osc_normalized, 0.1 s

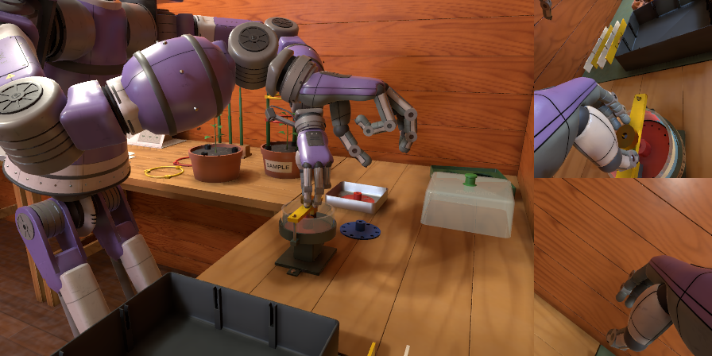R 666 -73 303, 46 9 -88, 87 17 47, 40, tips 15 20 124, 24 74 125, 6 74 125, -10 40 66. L 482 113 142, 0 0 -100, -58 81 0, 37, tips 15 -21 124, 24 -73 125, 6 -73 125, -10 -40 66. Base. Camera 779 -630 434, -45 84 -30, 88 47 -1

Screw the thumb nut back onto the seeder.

[0.000, 0.000, 0.000, 0.000, 0.000, 0.000, 0.17, 0.000, 0.000, 0.000, 0.000, 0.000, 0.000, 0.000, 0.000, 0.000, 0.000, 0.000, 0.000, -0.001, 0.001, 0.002, -0.004, -0.007, 0.178, 0.22, 0.000, 0.000, 0.000, 0.000, 0.000, 0.000, 0.000, 0.000, 0.000, 0.000, 0.000, 0.000, 0.000, 0.000, 0.000]
